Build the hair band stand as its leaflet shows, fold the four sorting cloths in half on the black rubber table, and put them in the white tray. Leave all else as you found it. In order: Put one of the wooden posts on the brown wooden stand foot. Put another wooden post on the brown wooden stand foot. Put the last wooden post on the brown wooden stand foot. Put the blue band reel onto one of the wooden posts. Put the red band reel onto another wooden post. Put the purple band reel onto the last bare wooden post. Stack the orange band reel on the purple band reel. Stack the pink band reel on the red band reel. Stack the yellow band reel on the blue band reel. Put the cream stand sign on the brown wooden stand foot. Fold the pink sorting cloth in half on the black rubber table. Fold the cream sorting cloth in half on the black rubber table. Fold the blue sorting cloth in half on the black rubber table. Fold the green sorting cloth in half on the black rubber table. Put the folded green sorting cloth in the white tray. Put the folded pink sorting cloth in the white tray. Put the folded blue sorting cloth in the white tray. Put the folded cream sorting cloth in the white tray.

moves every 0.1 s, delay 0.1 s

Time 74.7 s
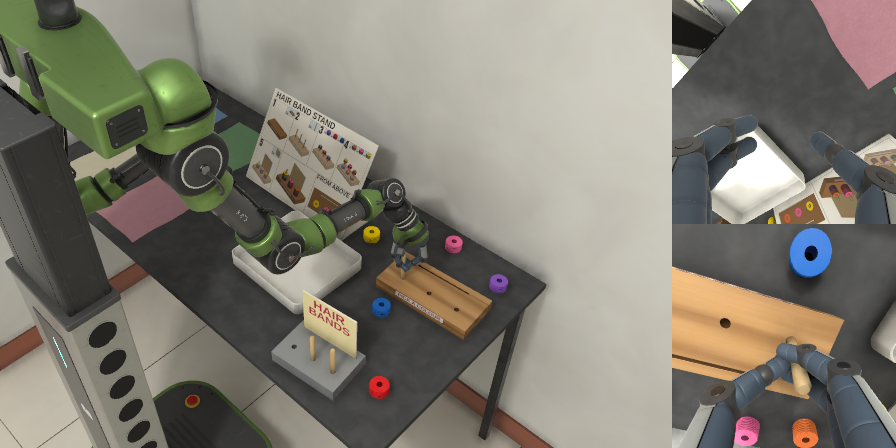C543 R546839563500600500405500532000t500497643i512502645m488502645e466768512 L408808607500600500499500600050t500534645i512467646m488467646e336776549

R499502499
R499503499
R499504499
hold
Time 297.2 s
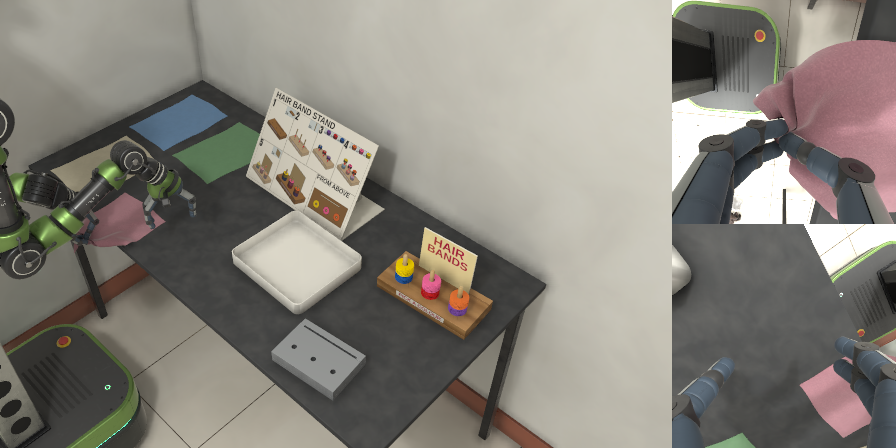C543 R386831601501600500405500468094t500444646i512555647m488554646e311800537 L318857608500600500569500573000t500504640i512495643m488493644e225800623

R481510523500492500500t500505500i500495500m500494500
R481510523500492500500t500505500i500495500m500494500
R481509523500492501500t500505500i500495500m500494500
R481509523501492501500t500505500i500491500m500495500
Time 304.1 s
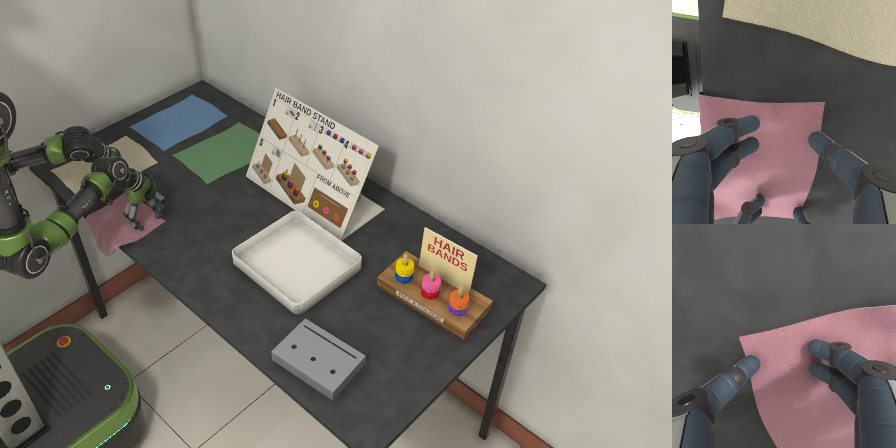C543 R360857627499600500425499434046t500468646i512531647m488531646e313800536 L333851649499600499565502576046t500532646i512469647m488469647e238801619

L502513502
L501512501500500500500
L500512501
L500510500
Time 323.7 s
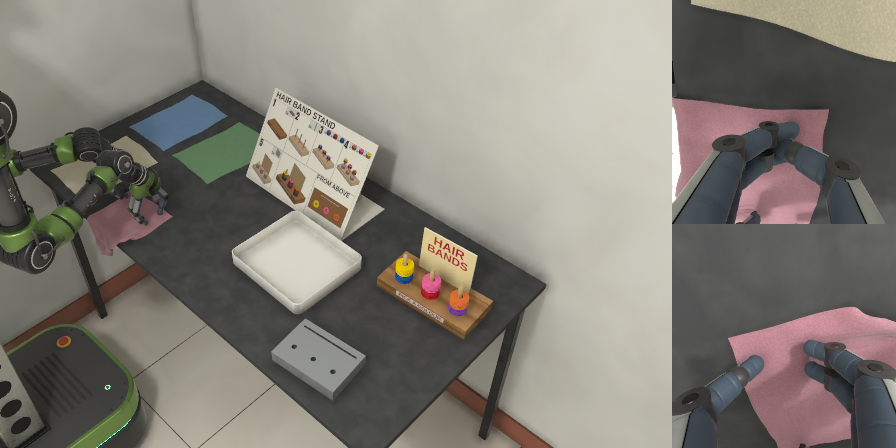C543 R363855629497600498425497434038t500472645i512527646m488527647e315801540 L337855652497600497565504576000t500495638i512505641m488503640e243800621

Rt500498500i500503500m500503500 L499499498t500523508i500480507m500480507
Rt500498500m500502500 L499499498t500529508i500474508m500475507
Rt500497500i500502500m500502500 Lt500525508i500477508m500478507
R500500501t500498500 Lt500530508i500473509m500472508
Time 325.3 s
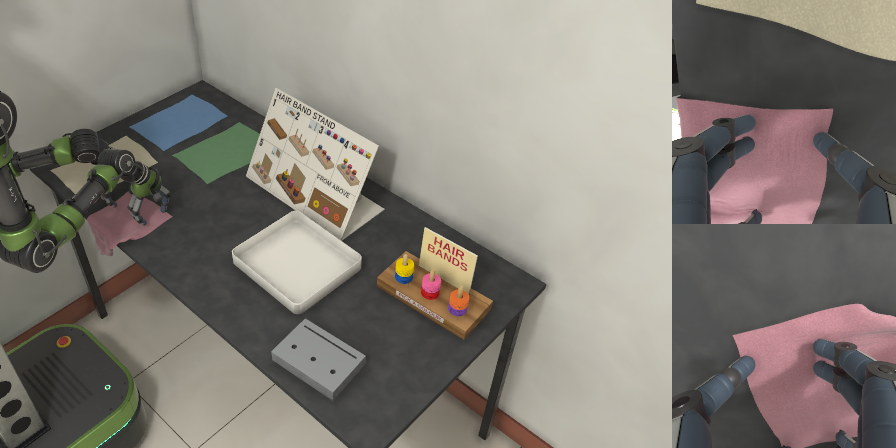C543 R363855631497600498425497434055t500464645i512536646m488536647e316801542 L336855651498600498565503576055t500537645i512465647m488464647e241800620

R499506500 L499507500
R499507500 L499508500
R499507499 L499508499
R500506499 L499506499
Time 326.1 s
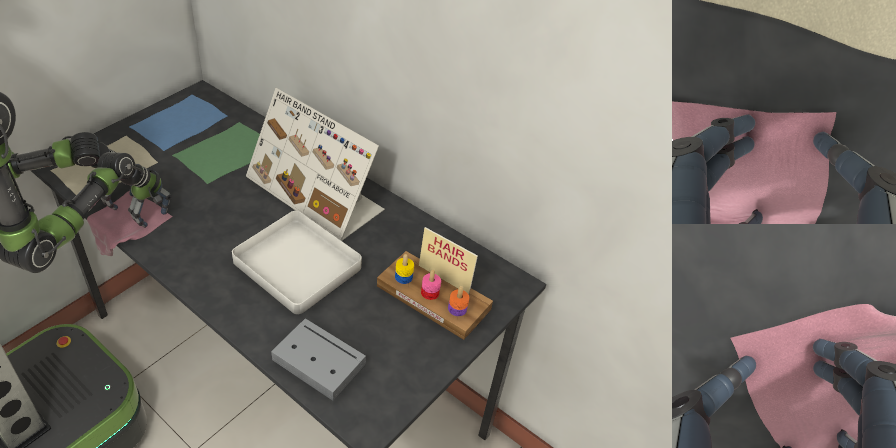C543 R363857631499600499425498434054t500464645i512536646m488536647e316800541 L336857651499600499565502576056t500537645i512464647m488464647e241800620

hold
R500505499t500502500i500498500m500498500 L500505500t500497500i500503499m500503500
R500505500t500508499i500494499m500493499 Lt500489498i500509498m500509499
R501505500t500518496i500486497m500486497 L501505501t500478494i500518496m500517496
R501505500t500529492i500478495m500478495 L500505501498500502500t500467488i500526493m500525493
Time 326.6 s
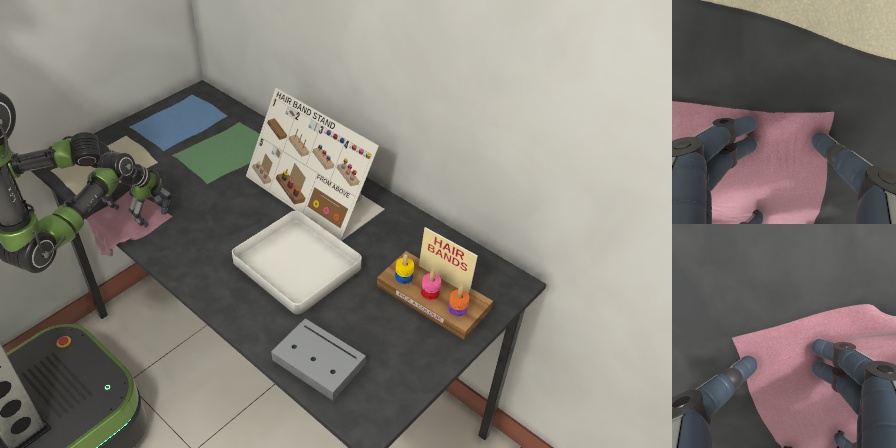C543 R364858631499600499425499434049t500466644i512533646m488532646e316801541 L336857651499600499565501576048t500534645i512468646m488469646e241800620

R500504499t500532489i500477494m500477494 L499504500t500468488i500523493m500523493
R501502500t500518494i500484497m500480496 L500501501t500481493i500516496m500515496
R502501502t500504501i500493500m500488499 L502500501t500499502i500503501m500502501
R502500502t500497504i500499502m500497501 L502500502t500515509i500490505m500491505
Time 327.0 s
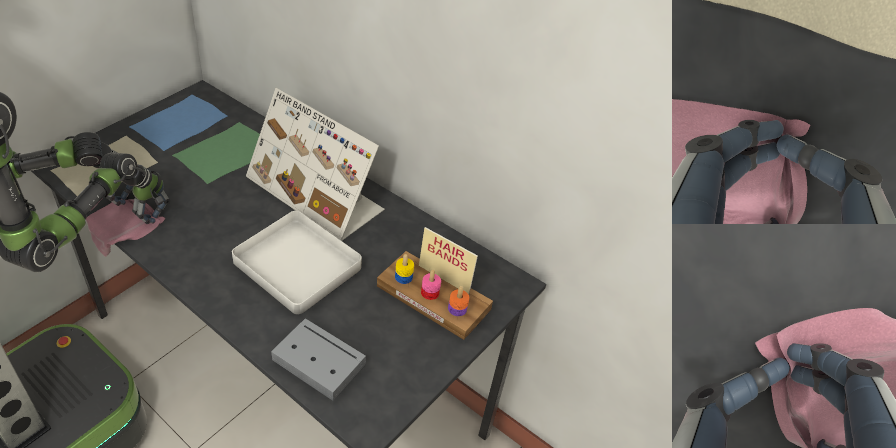C543 R364859631497600498425497434000t500495636i512512642m488512642e316801542 L336859652498600497565504576000t500502634i512491640m488490640e242801620

R502500502499500500500t500493505i500503502m500502502 Lt500525510i500482506m500483505
Rt500487505i500507503m500507503 L501501501t500520508i500485505m500486505
R502501501t500481506i500513504m500514504 L500502501t500514504i500484505m500485504
R502501501t500486504i500510503m500511503 Lt500511504i500488504m500494502
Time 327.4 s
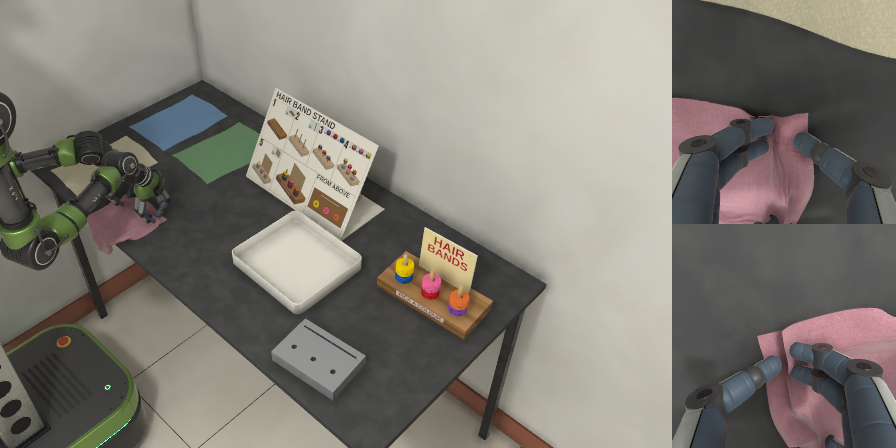C543 R365858632497600497425496434009t500488642i512514644m488514644e317801544 L337858652498600497565503576023t500519643i512480645m488478646e243800621

R502502501t500484504i500512503m500512503 L501503502t500512504i500491503m500495502
R502503501500500501500i500508502 L501504502499500501500t500507503i500496502m500498501
R502504501t500487504i500507502m500507502 L501504502t500499500i500504499m500505499
R502504501 L501505502t500492498i500509497m500510497
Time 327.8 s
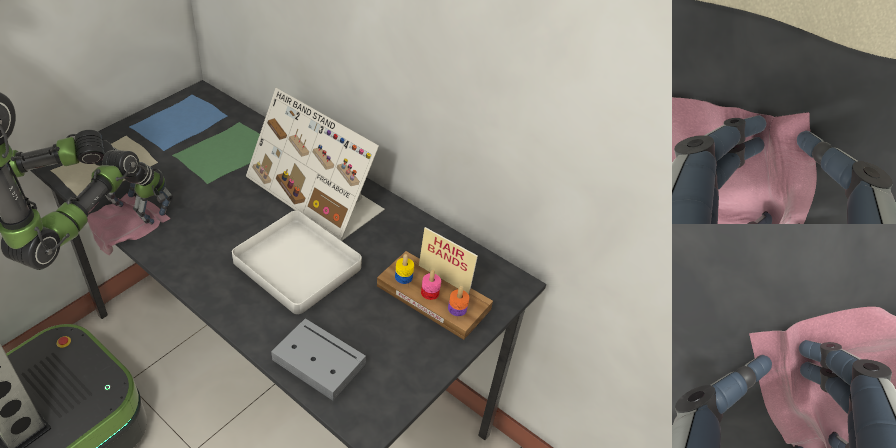C543 R365858632497600497425496434027t500479644i512523646m488523646e317801544 L338857653498600497565504576029t500521644i512474647m488474647e244800621

Rt500488503 Li500510497m500510497
Rt500487503 L500504501t500496499i500506499m500505499
Ri500503501 Lt500499500m500501500
Rt500486504m500502501 Lt500500501i500499501m500499501
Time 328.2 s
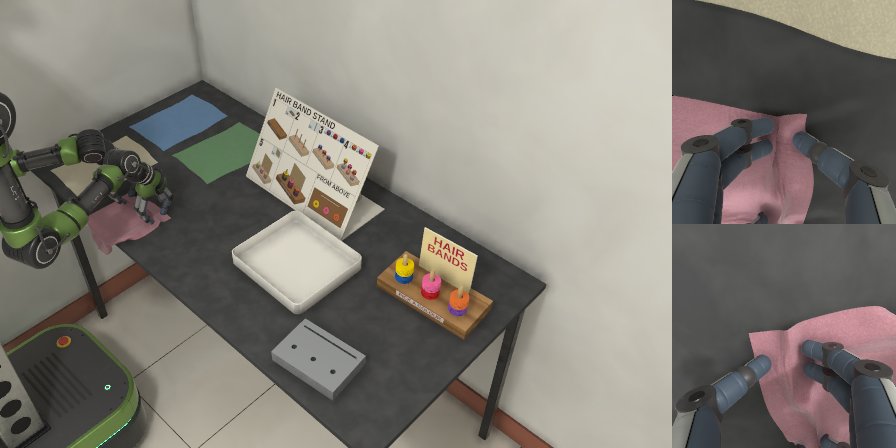C543 R366858633497600498425496434029t500479644i512525647m488525647e317801545 L338858653498600497565504576017t500517643i512482645m488482645e245800621

Rt500485504i500502501m500501501 Lt500501502m500498501
Ri500501501 Lt500502502i500498501
Rt500485503
Rt500484503m500499500
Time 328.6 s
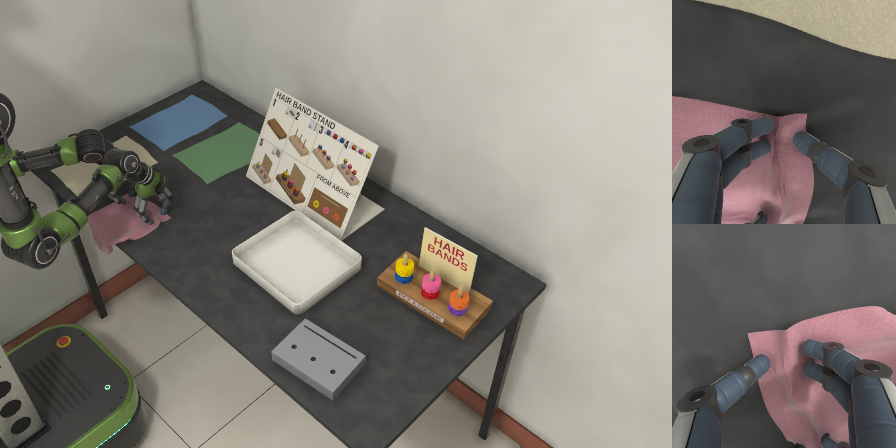C543 R365857633497600498425496434030t500478645i512525647m488525648e317801545 L338858653498600497565504576019t500517644i512481646m488481646e245800621

Ri500499500
Rt500484503
Rt500483503m500499499
Ri500499499 Lt500502501
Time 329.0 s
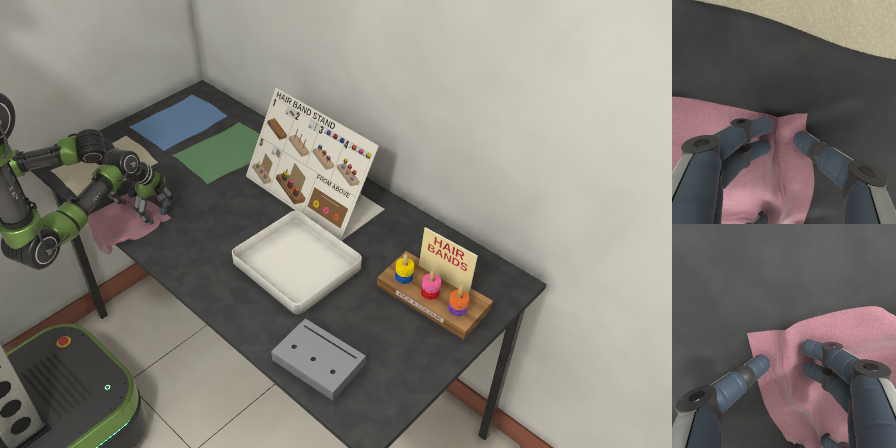C543 R365857632497600498425496434030t500478645i512525648m488525647e317801544 L338858653498600497565504576019t500517644i512481646m488481646e245800621

Ri500498499m500499499
Rt500483503m500499500
Rt500482503
hold
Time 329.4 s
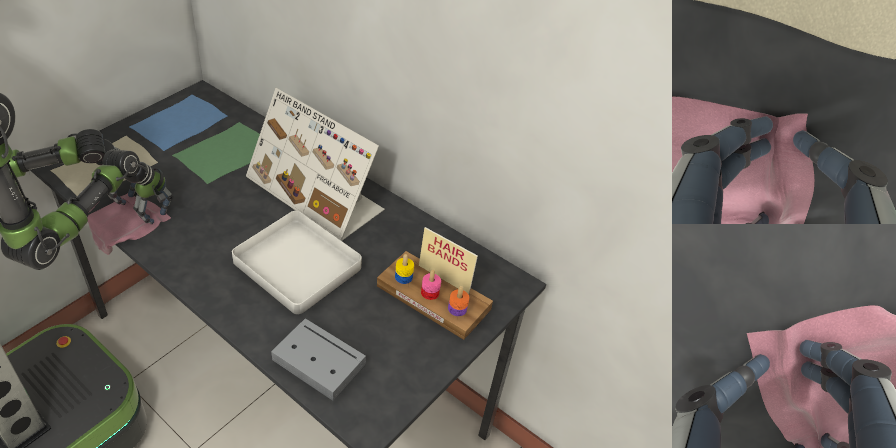C543 R365857632497600498425496434029t500477645i512523647m488523647e317801544 L338858653498600497565504576020t500518644i512481646m488481646e245800621

hold
Rt500482503 Lm500499501
Rt500481503
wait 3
Rt500492502m500499500
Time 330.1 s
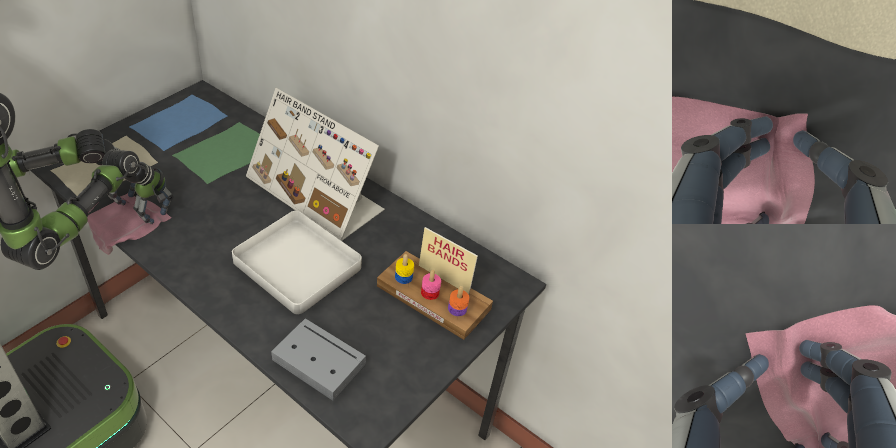C543 R365857632497600498425496434030t500476645i512523647m488523647e317801544 L338857653498600497565504576020t500518644i512481646m488480647e245800621

R502506502t500507498i500493498m500493498 L500504501t500502501m500501500
R503506502t500521492i500483495m500483495 Lt500503502
R502505502t500532483i500474489m500474489 L500504501t500501502i500502501m500503500
Rt500533481i500474488m500474488 L500504501499500501500t500494498i500507498m500509497
R501501502499500501500t500521488i500480491m500480491 L500504501t500483493i500516495m500518494
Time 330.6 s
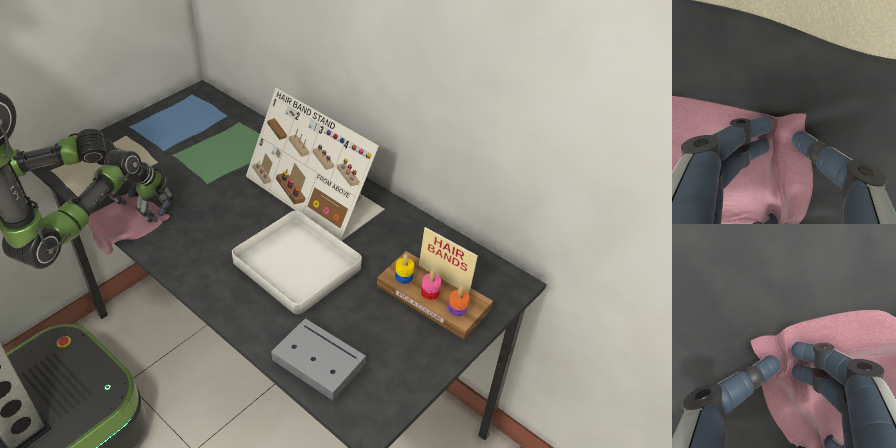C543 R366858633497600497425496434000t500494639i512511643m488510643e317801545 L339858654498600497565504576019t500516644i512480646m488480647e245800621

R502500501t500512495i500486495m500486495 L500504501t500473485i500525489m500525489
R502500501i500486495m500485494 L500503501t500473484i500523489m500522489
Rt500510496m500485494 Lt500480488i500520492m500518492
R501501501t500512495i500485494m500484493 L501501502t500479487i500520491m500519491
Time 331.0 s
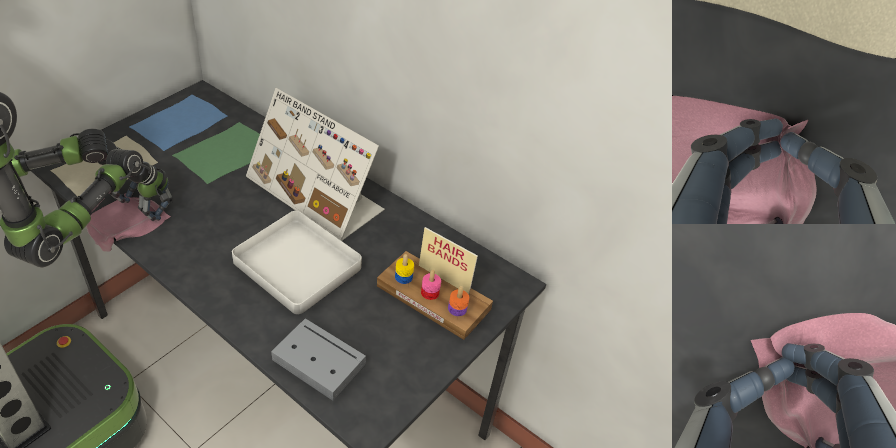C543 R366858634496600497425495434000t500500637i512507642m488507643e318801546 L339858654497600496565505576000t500505640i512490643m488491643e246800621

R502501501 Lt500477486i500521490m500521490
R502502501t500515491i500482491m500481490 L501501502t500477485i500522489m500522489
R502502501t500516490i500481490m500479489 L501501502
R502503501t500517489i500480489m500478488 L501501503t500476484
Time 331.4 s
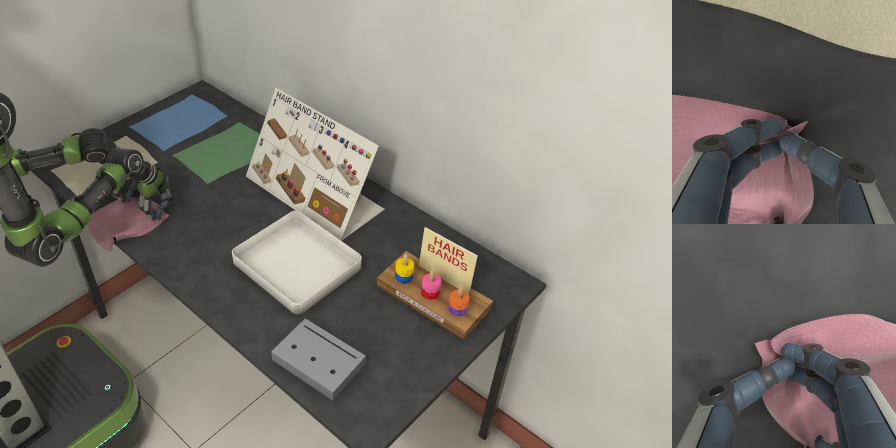C543 R367858634496600497425495434000t500501638i512506644m488508644e318801547 L339858654497600496565505576000t500505640i512491643m488492643e246800622

Rt500518488i500478488m500476488 L501501503499500500500
R503503501m500476487
hold
Rt500519487
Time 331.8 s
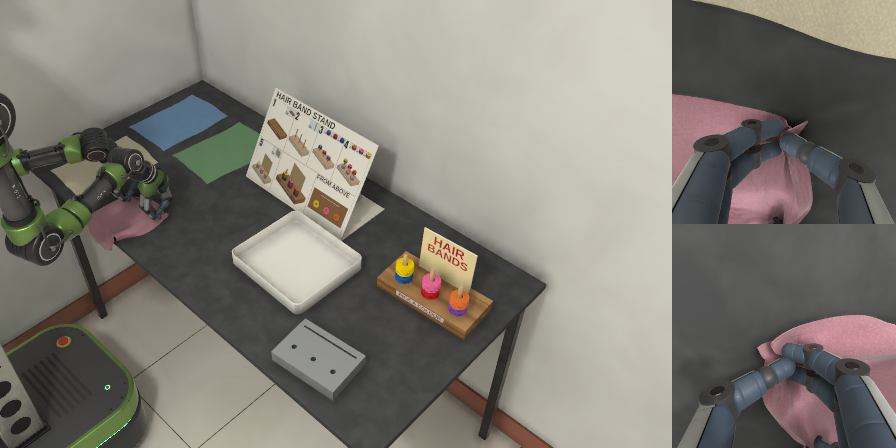C543 R367858634496600496425494434000t500501638i512506644m488508644e319800547 L340858655497600495564506576000t500505640i512491644m488492643e247800622

hold
Ri500477487
Rm500475487
hold
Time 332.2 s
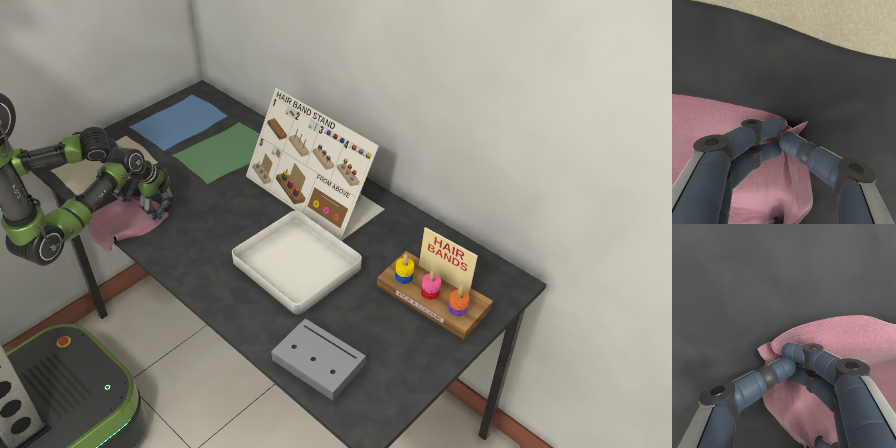C543 R367858634496600496425494434000t500502638i512507644m488508644e319800548 L340858655497600495564506576000t500505640i512491644m488492643e247800622

L500501501
R501502500 L500500501501500500500
R501500500 L500499501
R501497499501499499500 L500495501502500499500m500523488
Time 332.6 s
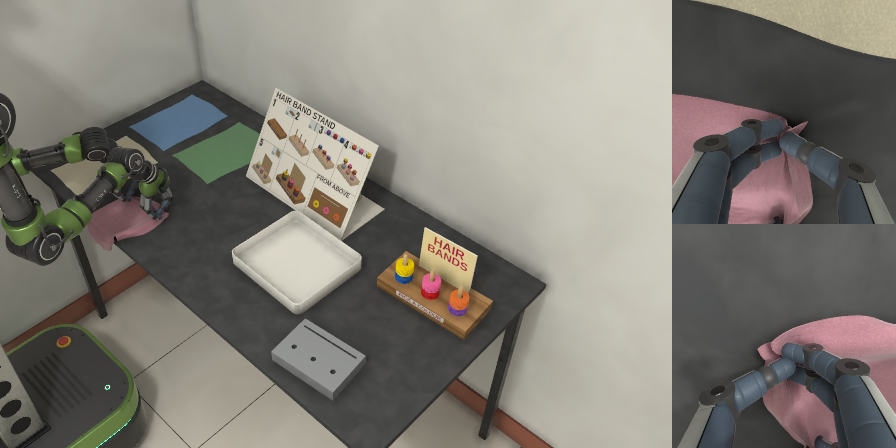C543 R367858634496600496425494434000t500501638i512506644m488508644e319801548 L340858655497600495564506576000t500505640i512491644m488492643e247800622

R501493498502499498500 L499492501502500499500
R499489497502499497500 L498488500503500498500i500522488
R497485495503500496500t500520486m500475486 L496484498503500498500
R494481492i500481489 L494480496503500498500
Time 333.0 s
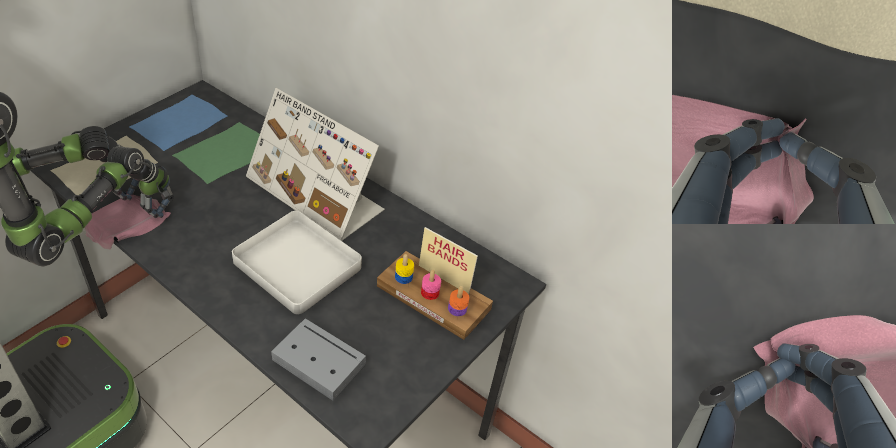C543 R368856635497600498426496433000t500501638i512503643m488507645e318801546 L340857656498600497564504576000t500505640i512492644m488492644e246800622

R492477489 L492478493503500498500
R489473486 L490474491
R486471484500500499500 L488472489
R484470482 L486469487
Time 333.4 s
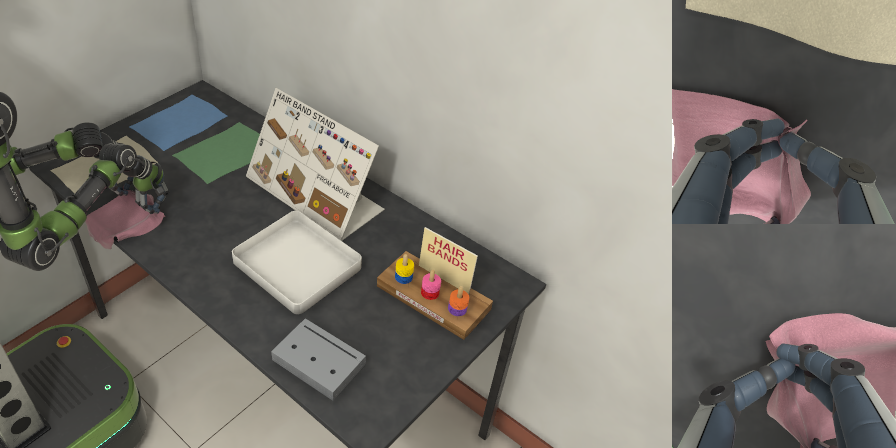C543 R365850632499600500425499433000t500501638i512502643m488507644e316801543 L338850654500600500565500576000t500505640i512492644m488492644e243800621

R483469481 L484468485
R483469480 L483467484
R482469480 L483468484
R481472478 L481471482
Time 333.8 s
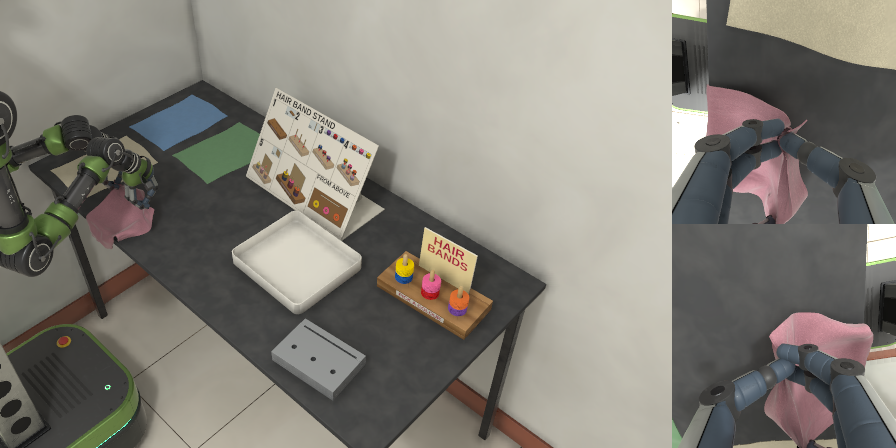C543 R360841627500600500425500433000t500501638i512502643m488507644e314800537 L334840650500600501565499576000t500505640i512492644m488492644e240801620

R480475477 L480475480
R478480475 L478480478
R476484473 L476484476
R475488472 L474487474
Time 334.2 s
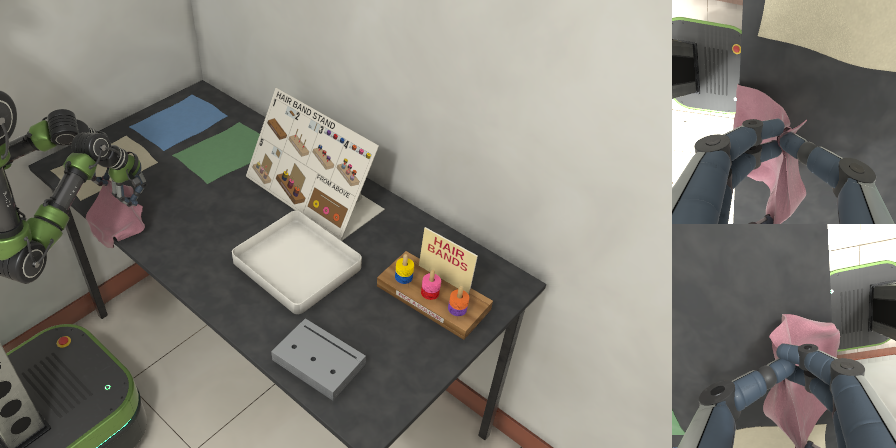C543 R355833621500600500425500433000t500501638i512502643m488507644e312800531 L329832644500600501565499576000t500505640i512492644m488492644e235801619

R474490470 L472490473
R473491470 L472491472
R473492470m500475486 L472492472
R475492472i500481489 L474493474
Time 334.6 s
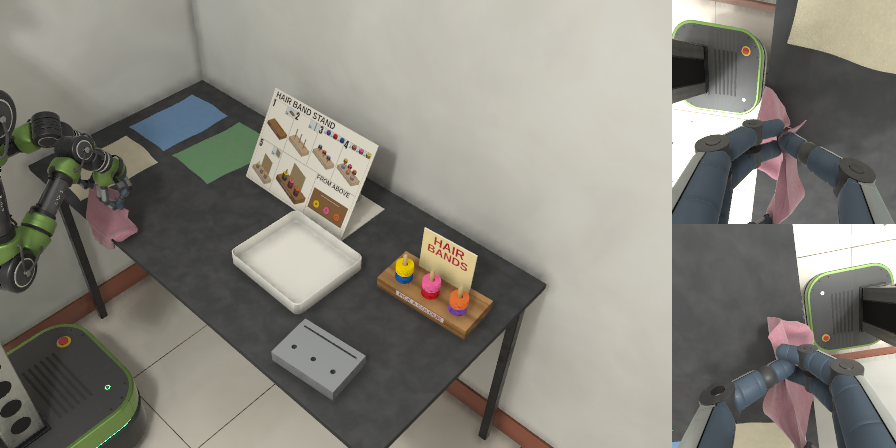C543 R347829612500600500425500433000t500501638i512501643m488506644e310798521 L321829636500600501565499576000t500505640i512492644m488492644e228800619

R478493474 L477494477
R483494480 L481495482
R488496485 L486497487
R492498491t500521485
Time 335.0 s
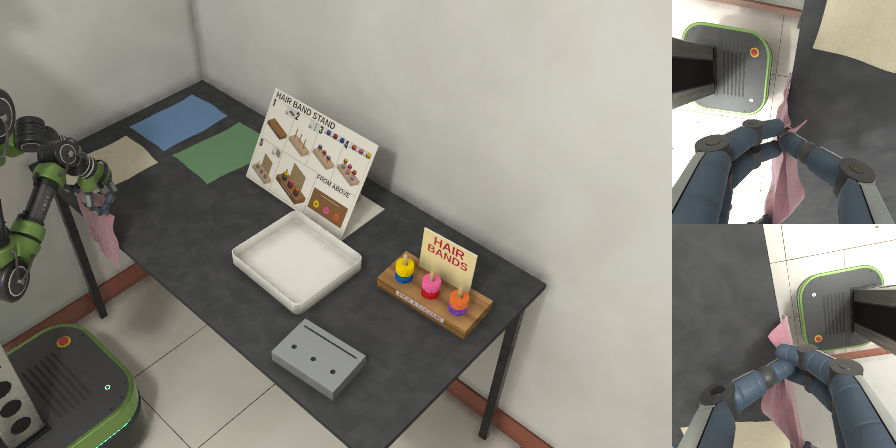C543 R340827605500600500425500433000t500501638i512501643m488506645e310795512 L314827628500600501565499576000t500505640i512492644m488492644e222799620

Ri500481488 L495499497
hold
hold
hold
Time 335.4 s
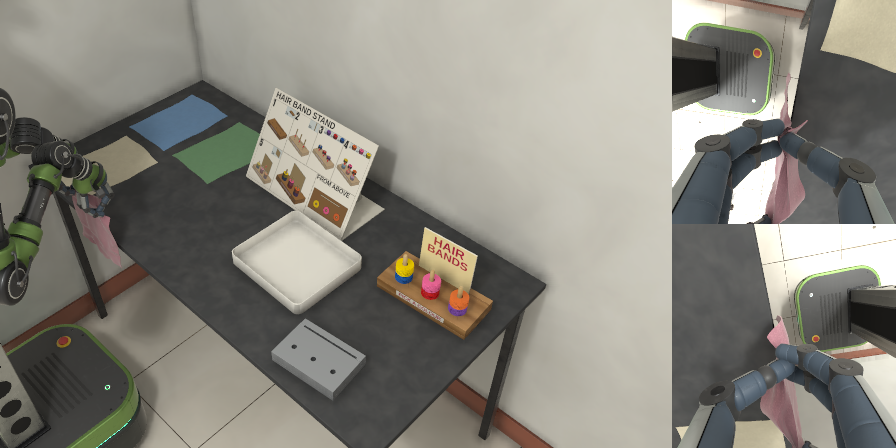C543 R338827603500600500425500433000t500501638i512501643m488506645e311794509 L312826626500600501565499576000t500505640i512492644m488492644e220799621

hold
hold
hold
hold
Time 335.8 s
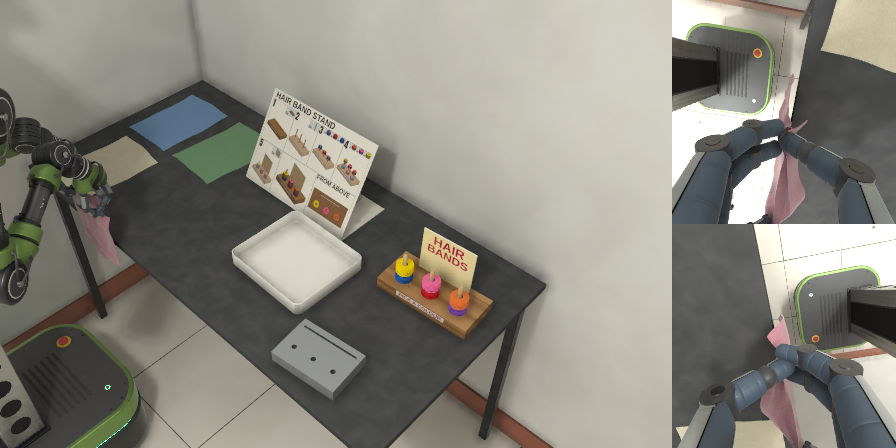C543 R338827603500600500425500433000t500501638i512501643m488506645e311794509 L312826626500600500565500576000t500505640i512492644m488492644e220799621

hold
hold
hold
hold
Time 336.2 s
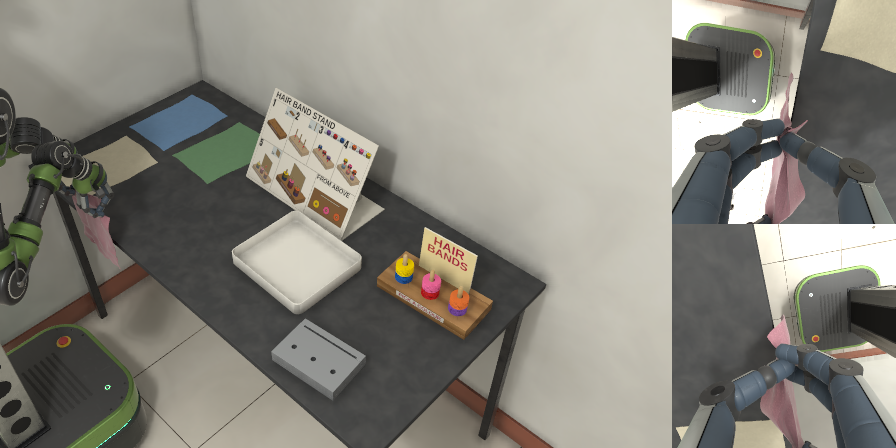C543 R338827603500600500425500433000t500501638i512501643m488506645e311794509 L312826626500600500565500576000t500505640i512492644m488492644e220799621

hold
hold
hold
hold
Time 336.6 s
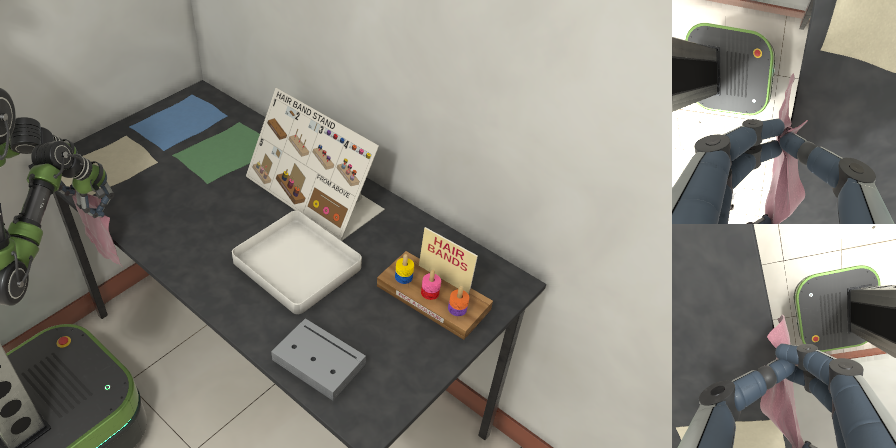C543 R338827603500600500425500433000t500501638i512501643m488506645e311794509 L312826626500600500565500576000t500505640i512492644m488492644e220799621

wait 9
R502501500 L500501502
R504503503 L503503504
R509507507 L507507508
R513511512 L511511513
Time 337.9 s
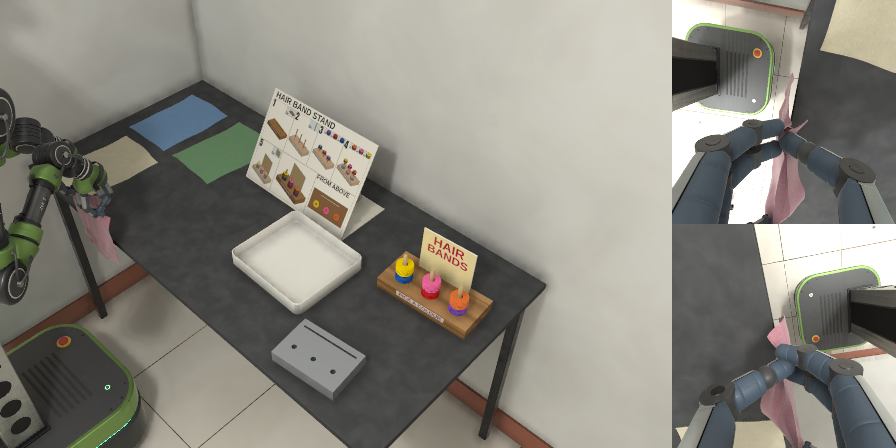C543 R338827603500600500425500433000t500501638i512501643m488506645e311794510 L313827627500600500565500576000t500505640i512492644m488492644e220799621

R517515516 L515515518
R520517520 L518518522500500500500
R522519521 L520519523
R523519523 L521520524
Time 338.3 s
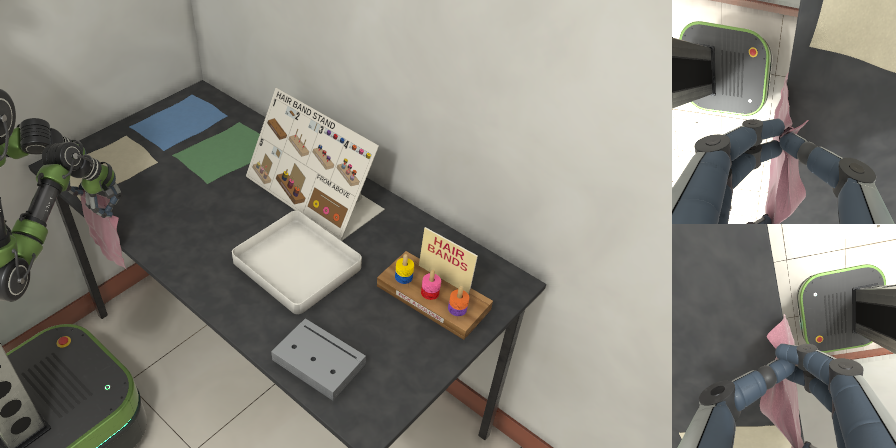C543 R342831608500600500426499433000t500501638i512501643m488506645e310796515 L317831631500600500565500576000t500505640i512492644m488492644e223800619

R523517523 L522518525500500500500
R524515523 L522517525
R524513524 L522513526
R525511525 L523511527
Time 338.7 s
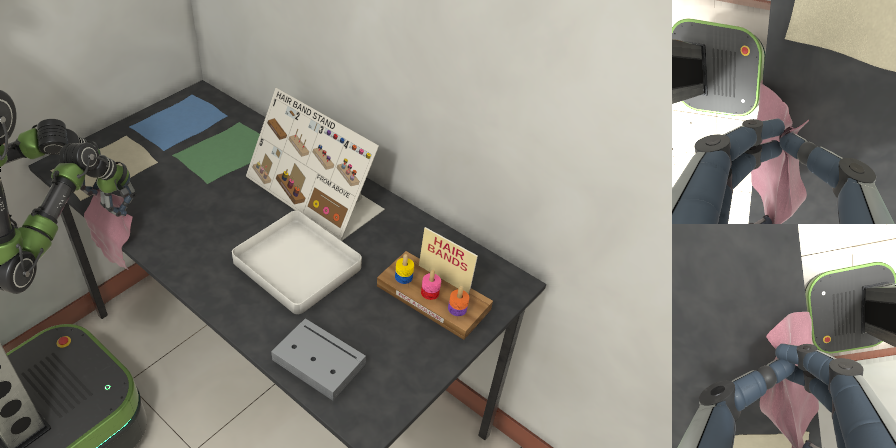C543 R349837615500600499426499433000t500501638i512501643m488506645e310798523 L324837639499600500565501576000t500505640i512492644m488492644e229800618

R525508525 L523508527
R526505526 L524506528
R526503526 L524504528
R526502526 L525503528
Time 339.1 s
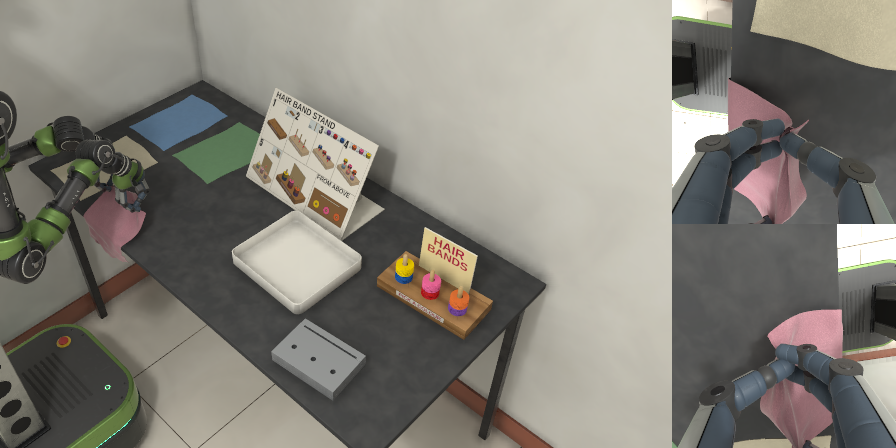C543 R357840623500600499426499433000t500501639i512501643m488506645e313800533 L332840647499600500565501576000t500505640i512492644m488492644e237801619

R526502526 L525502529
R527502527 L525501529
R527501527 L525501529
R527501527 L525501529
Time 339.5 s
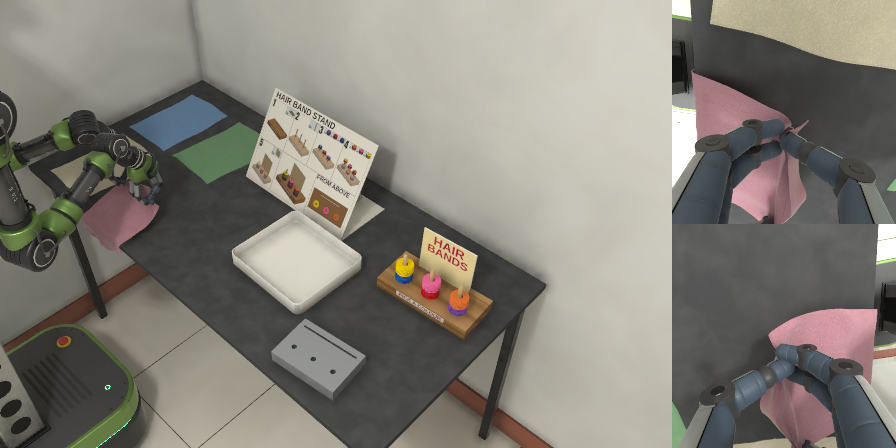C543 R365841632499600499426499433000t500501639i512501643m488506645e317801543 L340841655499600500565501576000t500505640i512492644m488492644e246800622

R527501527 L525501529
R526501526 L525501528
R525501524 L523501526
R522501521 L520501524
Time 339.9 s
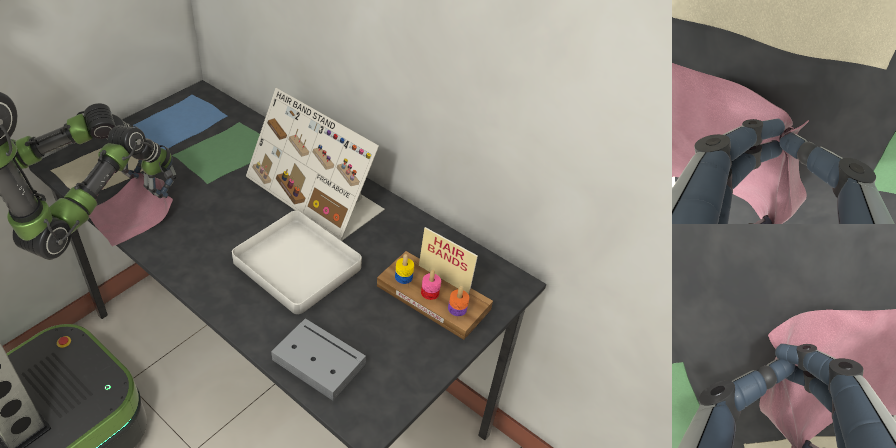C543 R373842641500600499425499433000t500501639i512501643m488506645e322800553 L348842664499600500565501576000t500505640i512492644m488492644e255798625

R517500517 L515501519
R512500511 L511500514
R507499506
hold
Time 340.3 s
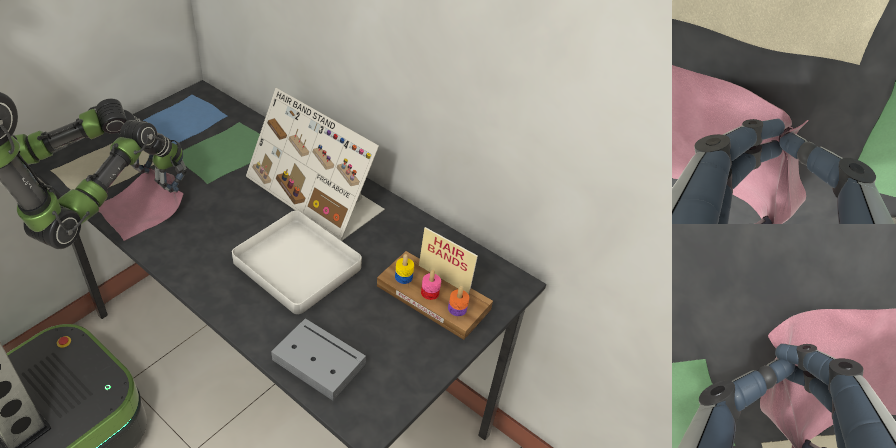C543 R379842647500600499426499433000t500501639i512501643m488506645e326799560 L354842670499600500565501576000t500505640i512492644m488492644e262797628

hold
hold
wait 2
R499499497501500499500 L497499500
R496497496502500498500 L495498498501501499500
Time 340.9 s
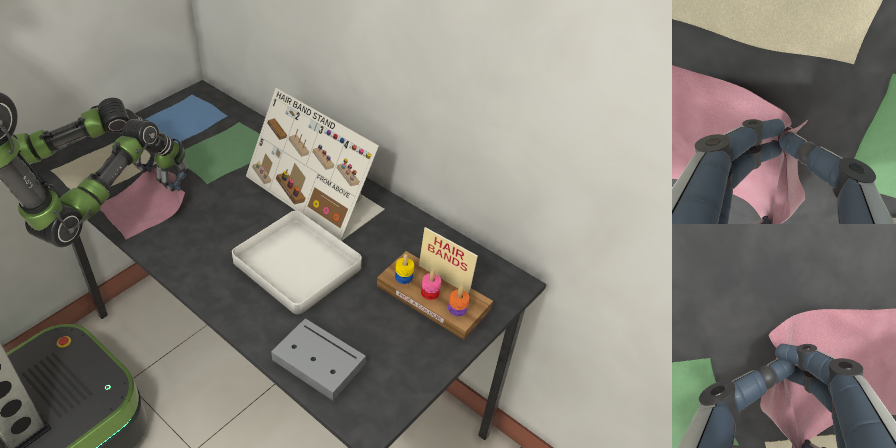C543 R380842648500600500426500433000t500501639i512501643m488506645e326798561 L355842671500600500565500576000t500505640i512492644m488492644e263796629

R491494493503501497500 L490496496503501498500
R486491490504501495500 L486494494505501496500
R480490486505502494500 L482493491506502495500
R477491484505501493500 L479493490507502494500
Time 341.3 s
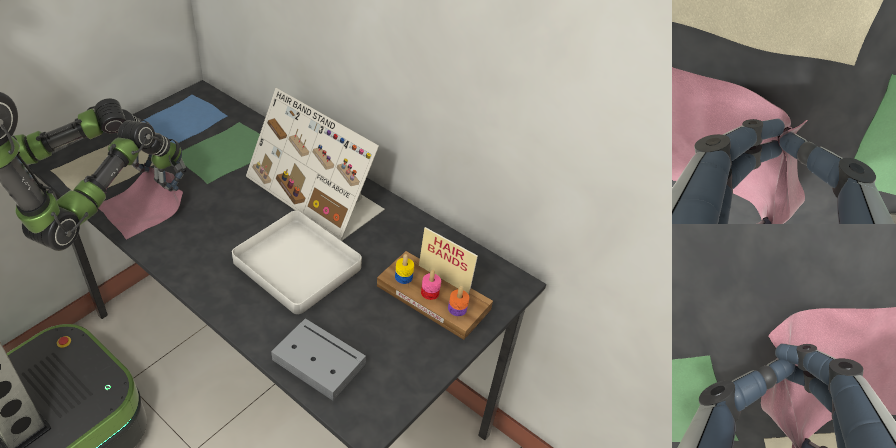C543 R378841647502600502425503434000t500501638i512501643m488506645e324799558 L353842670501600502565498576000t500505640i512492644m488492644e260797627

R474493482506502492500 L477495489508502493500
R473496482506501492500 L476499489508502493500
R473500482506502492500 L476503488508502493500
R474504482506501492500 L476506489508502493500
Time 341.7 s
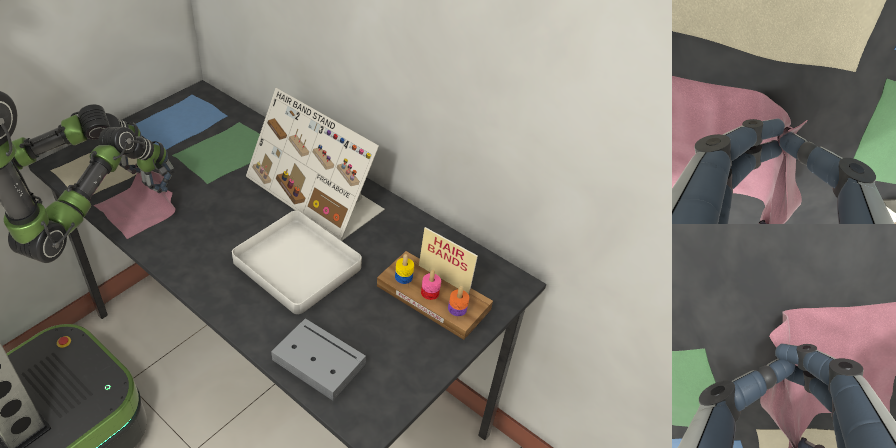C543 R371839642510599508425513435000t500501638i512501643m488506645e318801548 L347840667509599509566487574000t500505640i512492644m488492644e249800623

R474508482506501493500 L477509489507502493500
R475512483506501493500 L477511490507502494500
R476515483506501493500 L479513490507502494500
R477517484506502493500 L480515491507502494500
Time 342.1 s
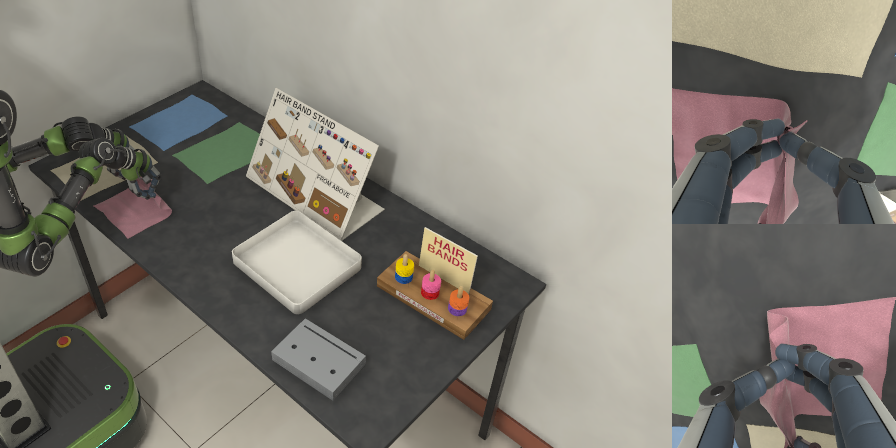C543 R363841637518597515426523437000t500501638i512501643m488506645e314800536 L340842664516597517567477571000t500505640i512492644m488492644e237801619

R478519484505501493500 L481517491506502495500
R479521485505501494500 L481518492505502495500
R481521486504501495500 L483518493505501496500
R484519488504501495500 L485517494504501496500
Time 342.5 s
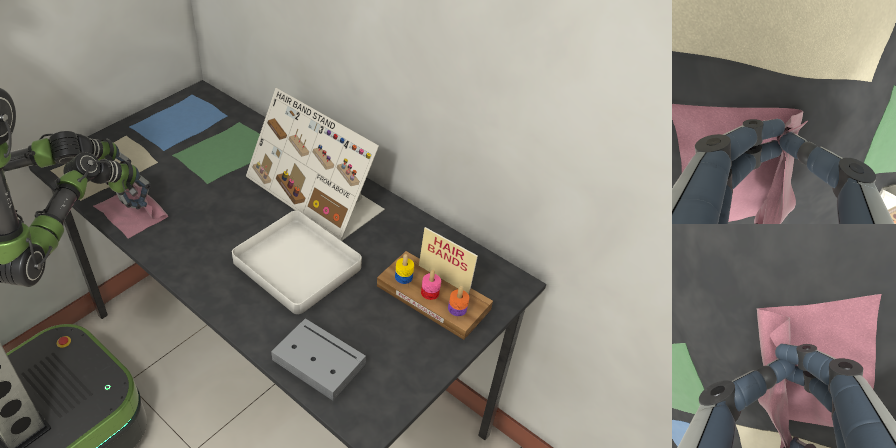C543 R356846633525595520427532440000t500501638i512501643m488506645e314799527 L335847661522595522567468567000t500505640i512492644m488492644e227800617

R488515490503501496500 L488513496504501497500
R492511492 L491509497
R496507494
hold
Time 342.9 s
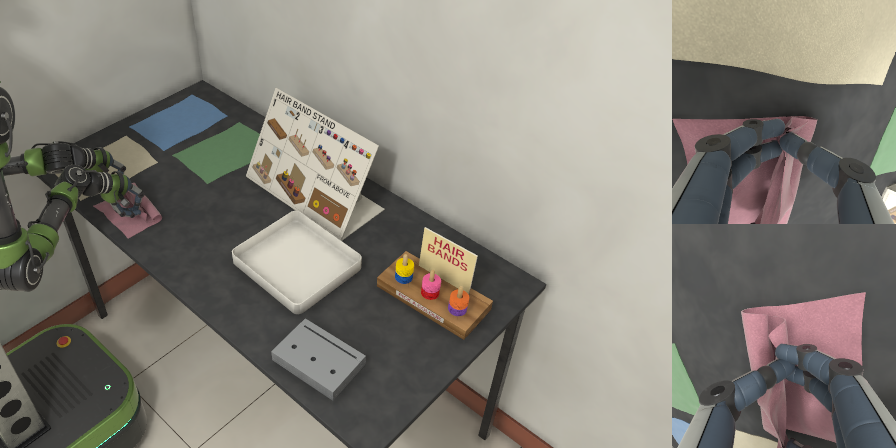C543 R352852631529593524428537442000t500501639i512501643m488506645e315798522 L332852660526593526566463565000t500505640i512492643m488492644e221799616

hold
hold
R500500497 L498500501
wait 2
R501499497 L498499501
